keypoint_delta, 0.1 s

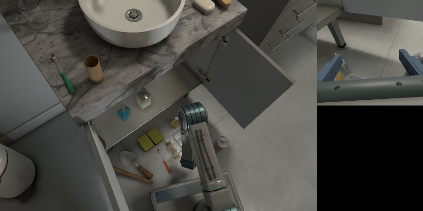R 302 1248 438, 41 38 83, 90 1 -44, 109. Camera 1496, 5 90 43, 100 -5 0

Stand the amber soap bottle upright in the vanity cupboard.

R538514490536500501518500470
